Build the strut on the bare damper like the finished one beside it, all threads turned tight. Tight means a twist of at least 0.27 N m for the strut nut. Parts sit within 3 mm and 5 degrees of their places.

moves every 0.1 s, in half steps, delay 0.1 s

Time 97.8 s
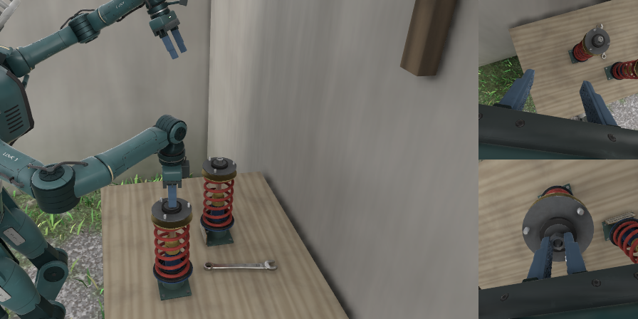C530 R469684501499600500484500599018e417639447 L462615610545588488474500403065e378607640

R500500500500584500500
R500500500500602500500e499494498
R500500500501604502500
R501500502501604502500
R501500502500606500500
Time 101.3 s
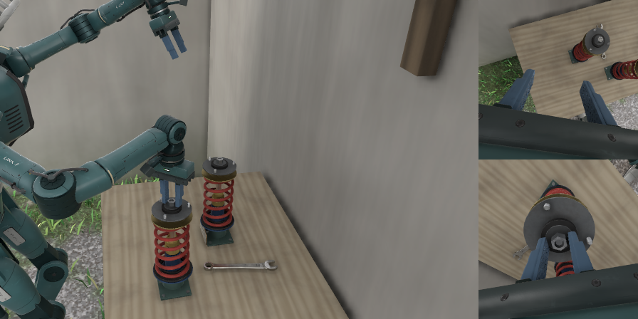C530 R469684501500600501407499536029e417643447 L462615610545588488474500403065e378607640

R500500500500416500500
R500500500499398498500
R500500500499396498500
R500500500499394498500
R500500500500394500500
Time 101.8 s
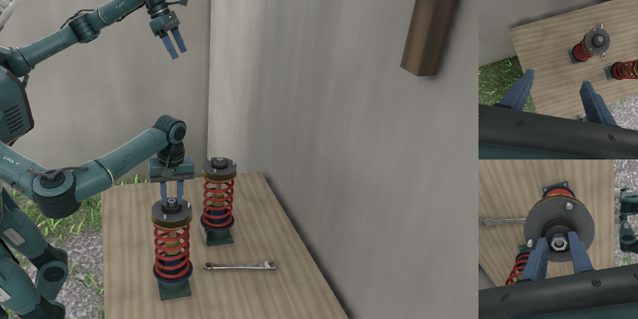C530 R469684501500600501407500464029e417643447 L462615610545588488474500403065e378607640

R500500500500396500500
R500500500499394498500
R500500500499394498500
R500500500500396500500
R500500500500396500500
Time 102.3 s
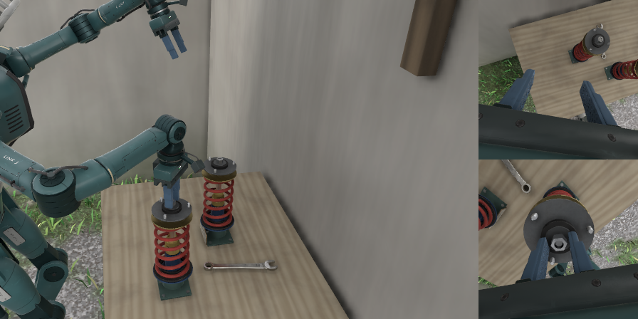C530 R469683501500600500471500404029e417642447 L462615610545588488474500403065e378607640

R500500500500394500500
R500500500499394498500
R500500500501396497500
R500500500500396500500
R500500500500394500500
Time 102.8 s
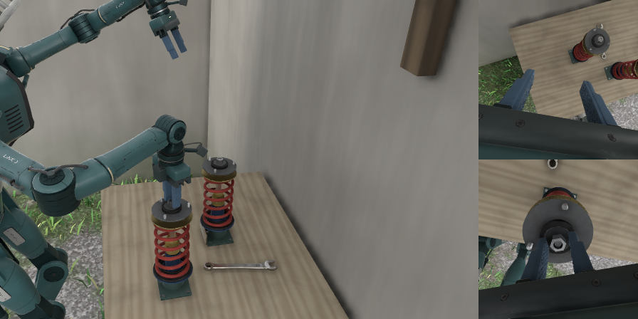C530 R469684501500600500565500424029e417641447 L462615610545588488474500403065e378607640

R500500500500394500500
R500500500499396498500e499488496
R500500500499396498500
R500500500500394500500
R500500500500394500500
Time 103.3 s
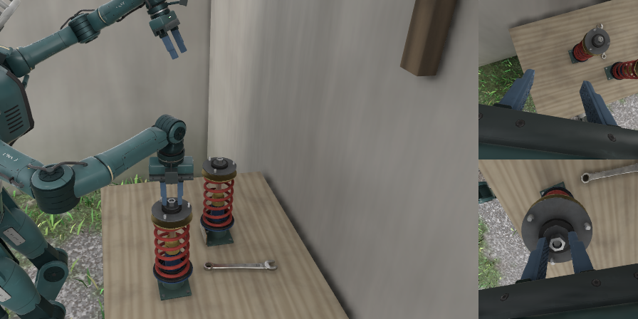C530 R469684501500600500599500514029e417639446 L462615610545588488474500403065e378607640

R500500500500394500500
R500500500500396500500
R500500500500396500500
R500500500499394498500
R500500500499402498500
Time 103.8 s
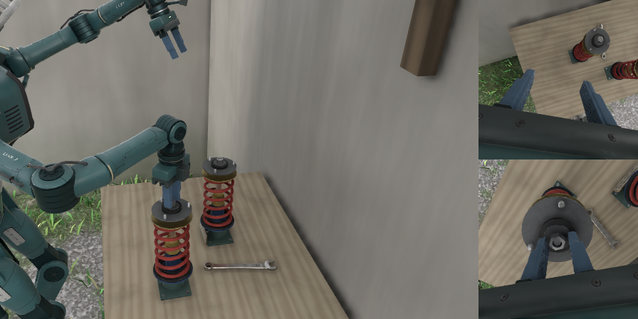C530 R469683501499600500532500595029e417639446 L462615610545588488474500403065e378607640

R500500500500440500500
R500500500500480500500
R500500500500496500500
hold
hold
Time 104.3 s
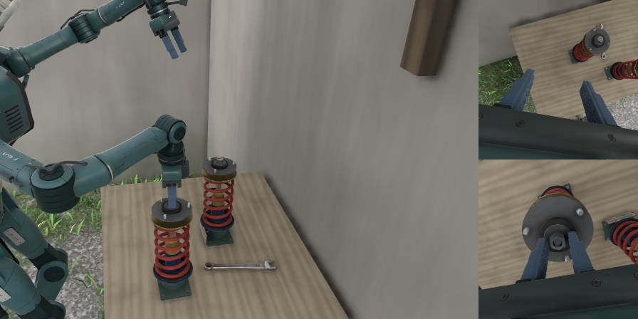C530 R469684501500600500484500599029e417639446 L462615610545588488474500403065e378607640

R500500500500502500471
hold
hold
R500500500
R500500500500506500500
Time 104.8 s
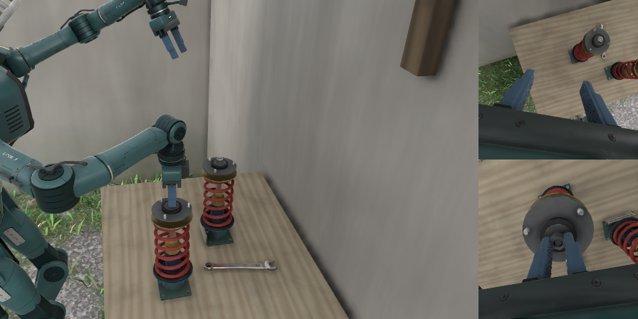C530 R469683501500600500485500599018e417639446 L462615610545588488474500403065e378607640

R500500500500544500500
R500500500501584502500
R500500500501602502500
R501500502500606500500
R501500502500604500500
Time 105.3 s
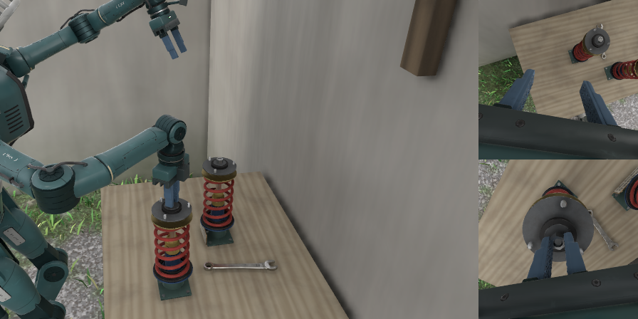C530 R469684501500600500547500588018e417639446 L462615610545588488474500403065e378607640

R501500502503604501500
R501500502501606502500
R501500502500606500500
R503500503500606500500e500496500
R503500503500604500500
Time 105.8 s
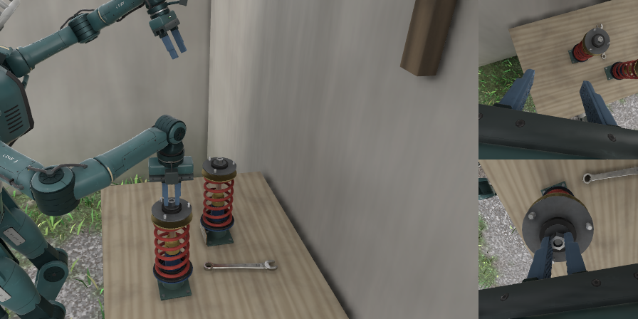C530 R469684501499600500600501508018e417641446 L462615610545588488474500403065e378607640

R503500503500604500500
R503500503500606500500
R505500503500606500500
R505500503502604499500
R505500503502604499500
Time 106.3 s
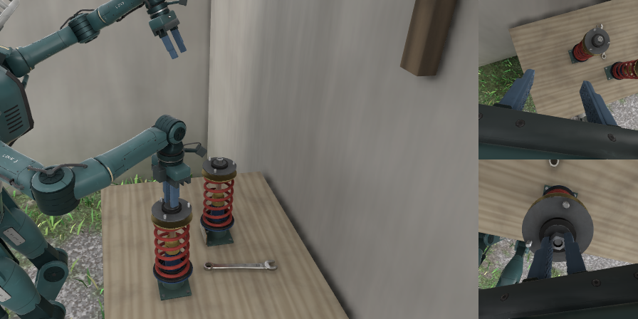C530 R468684501499600500560501420018e417641447 L462615610546588488474500403065e378607640

R505498503500606500500
R504498501500606500500
R506498500500606500500
R506498500500606500500
R506498500499606498500
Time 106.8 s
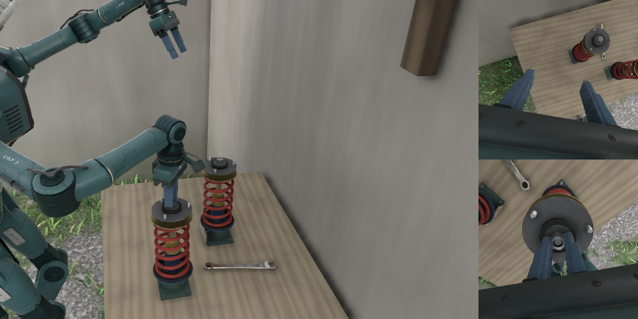C530 R468684501499600500474500403018e417642447 L462615610546588488474500403065e378607640

R506498500499606498500
R506498498499606498500
R506498498500606500500
R504498499500606500500e499494498
R504498499500606500500
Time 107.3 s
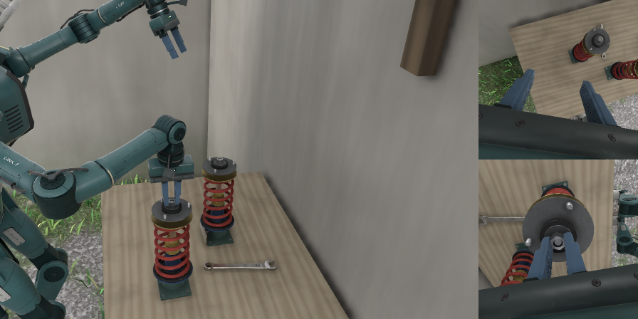C530 R468684501499600501402499480018e417644447 L462615610545588488474500403065e378607640

R504498499498598501500
R503498497498560501500
R503498497500522500500
hold
hold
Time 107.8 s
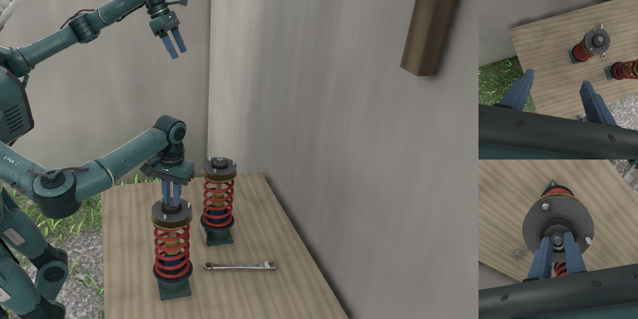C530 R469684501499600501407499537018e417643447 L462615611545588488474500403065e378607640

R501498497500498500511
hold
hold
L500500500
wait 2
R502498499
R501500502500500500500
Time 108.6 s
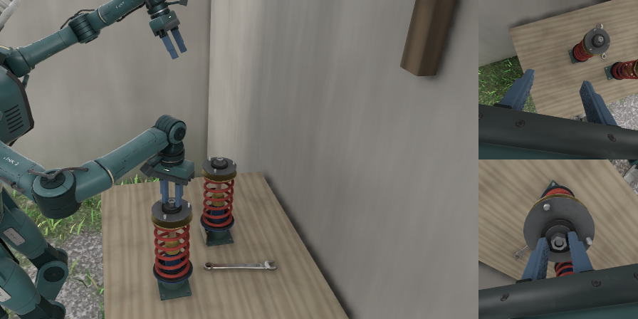C530 R469684501499600500407499536029e417643447 L462615610545588488474500403065e378607640

R501500502500492500500
R500500500500454500500
R500500500500416500500
R500500500499400498500
R500500500499396498500
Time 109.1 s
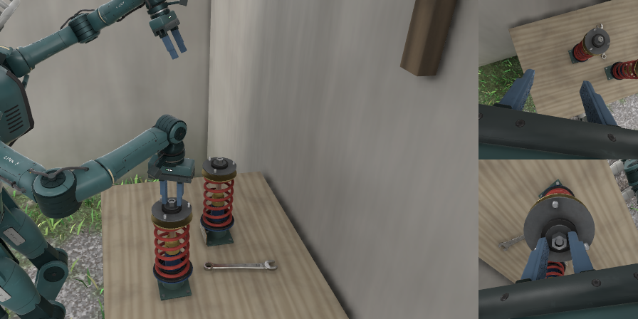C530 R469683501499600500401499513029e417643447 L462615610545588488474500403065e378607640

R500500500500394500500
R500500500500394500500
R500500500499394498500
R499500498499396498500
R500500500500396500500
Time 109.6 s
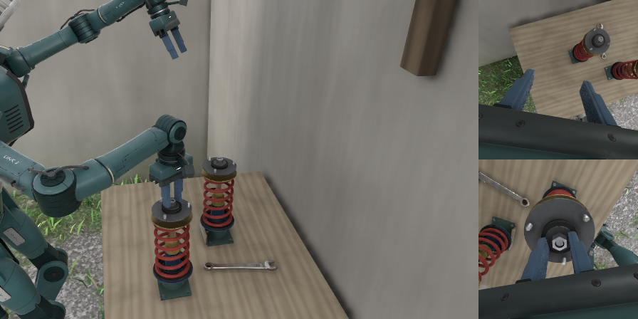C530 R469683501500600500444500417029e417642447 L462615610545588488474500403065e378607640

R500500500500394500500
R500500500500394500500
R500500500500396500500
R500500500502394499500
R500500500502394499500
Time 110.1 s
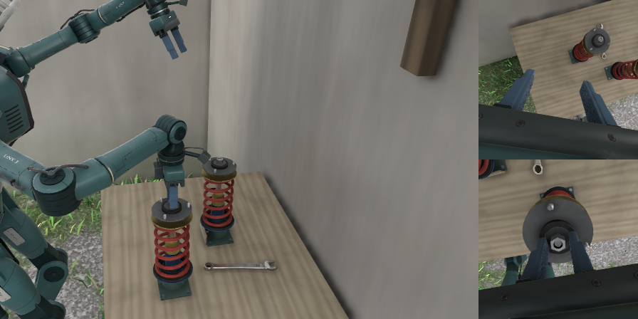C530 R469684501499600500530500405029e417641447 L462615610545588488474500403065e378607640

R500500500499394498500
R500500500499394498500
R500500500500396500500
R500500500500396500500
R500500500499396498500
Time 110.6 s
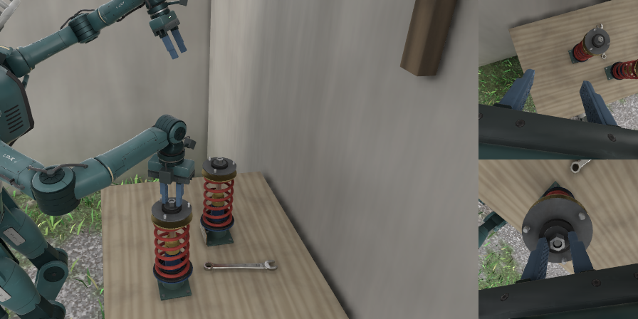C530 R469684501499600500599501484029e417641447 L462615610545588488474500403065e378607640

R500500500501394497500
R500500500500394500500e499490498
R500500500500394500500
R500500500500394500500
R500500500500396500500
